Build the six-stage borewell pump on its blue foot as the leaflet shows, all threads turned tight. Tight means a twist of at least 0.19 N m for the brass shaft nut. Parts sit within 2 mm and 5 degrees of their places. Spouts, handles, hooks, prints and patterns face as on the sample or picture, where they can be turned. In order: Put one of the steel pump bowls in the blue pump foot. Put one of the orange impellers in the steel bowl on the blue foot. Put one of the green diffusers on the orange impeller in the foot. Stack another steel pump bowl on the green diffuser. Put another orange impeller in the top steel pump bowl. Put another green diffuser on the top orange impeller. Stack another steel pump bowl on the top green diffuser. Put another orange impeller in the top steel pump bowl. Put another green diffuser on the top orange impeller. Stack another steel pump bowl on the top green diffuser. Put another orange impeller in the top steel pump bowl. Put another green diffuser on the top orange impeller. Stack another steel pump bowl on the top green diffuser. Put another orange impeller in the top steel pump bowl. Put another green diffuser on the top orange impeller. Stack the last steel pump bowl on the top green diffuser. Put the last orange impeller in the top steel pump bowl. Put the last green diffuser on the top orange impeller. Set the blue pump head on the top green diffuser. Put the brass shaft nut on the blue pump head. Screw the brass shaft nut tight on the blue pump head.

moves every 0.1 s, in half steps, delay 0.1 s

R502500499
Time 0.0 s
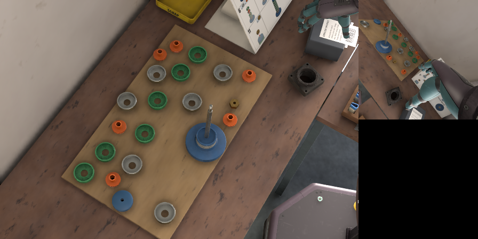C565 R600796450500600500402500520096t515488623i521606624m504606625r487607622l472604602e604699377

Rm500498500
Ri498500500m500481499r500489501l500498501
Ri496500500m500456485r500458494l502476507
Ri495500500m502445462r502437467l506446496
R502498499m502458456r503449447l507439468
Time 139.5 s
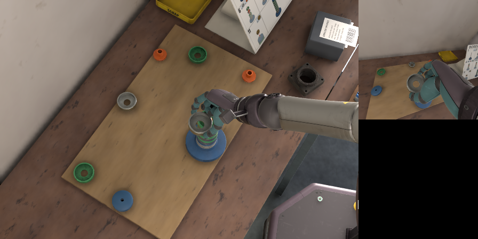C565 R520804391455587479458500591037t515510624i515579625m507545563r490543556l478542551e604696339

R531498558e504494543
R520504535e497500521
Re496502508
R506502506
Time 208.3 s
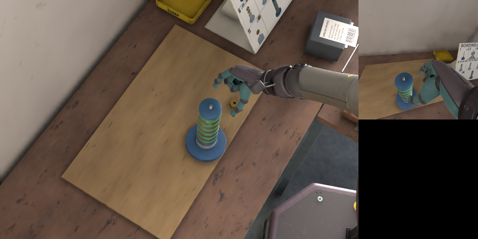C565 R536809408456587476453500588051t515502624i515592625m506544573r490541564l478539558e599698347

Rl501500501
hold
R505504504500502500500t500512500i500489500
R508514512500508500500
R515538523500518500500t500511500i500489500e446536480
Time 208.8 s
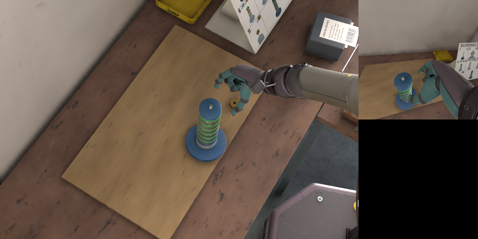C565 R536810408456587477453500588043t515507625i515586626m506544574r490540566l479539560e599698348

R524564540500528500500t500499500i500499500e411564475
R531588551500538500500t501504500i501495500m500500499r500500499l500500499
R535602561500544500500t500502500i500495500m500499500r499500500l500501500
R537608564501548502500i500495500
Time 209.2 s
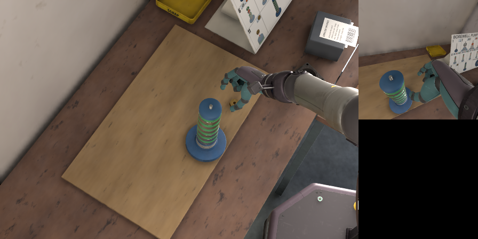C565 R539821415453587484469501595033t515514625i515579626m506544574r490540566l479539559e586707344

R538612566501548502500t500504500m500500501e388632490
R539614563502548499500t500504499i500495499m500501500e401638496
R538618561502546499500t500503500i500499500r501500500l500499500e415640501
R532614553500542500500i500501500e431634505
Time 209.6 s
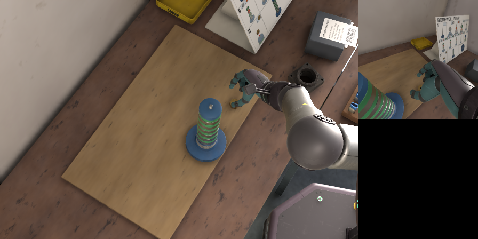C565 R545840426450587498496500600025t515518624i515573625m506544574r489540566l479540560e567727343

R526608540500532500500
R518588527500520500500i500501500
R510564512
R506538506
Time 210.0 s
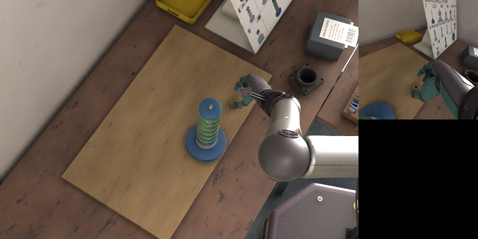C565 R549857433450587506513500599026t515518624i515575625m506544574r490540566l478539560e557748345

R503518501500502500500
hold
hold
hold
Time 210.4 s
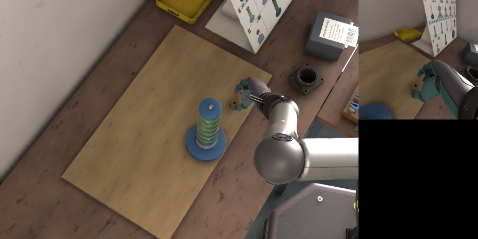C565 R549861433451587507514500599026t515518625i515575625m506544574r490540566l478539560e556753345

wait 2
R501498502
hold
R499498503
hold
R500498500
hold
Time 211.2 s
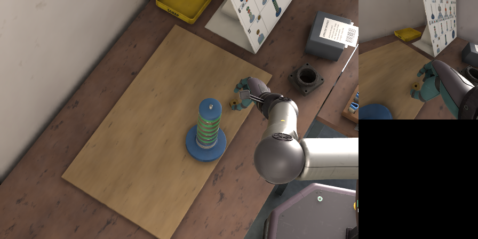C565 R549861433451587507514500599026t515518625i515575625m506544574r490540566l478539560e556753345

hold
R503516501500502500500t500505500i500495500
R501532502500504500500
R501540502t500505500i500495500
R501538502t500505500i500495500
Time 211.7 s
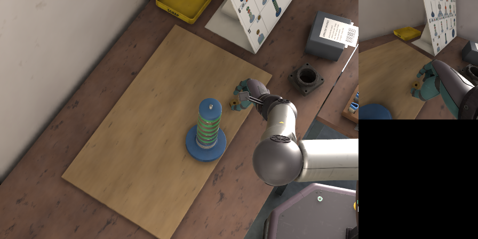C565 R549864433451587507515500599020t515522625i515572625m506544574r490540566l478539560e555755345

R503526501t500504500i500495500
R503516501t500505500i500495500
Rt500505500i500495500
Rt499505500i500494500
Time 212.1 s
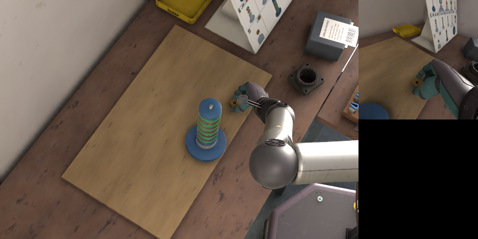C565 R549868433451587508516500599013t516527625i515566626m506544574r490540566l478539560e554760345

Rt499503499i500496499
Rt500507498i501493498m500500498r500500498l501501498
Rt501512496i502489496m500500497r500500497
Rt500508498i501493498m500500497l501500497
Rt500507498i501494498m500500497r500500497l500500497
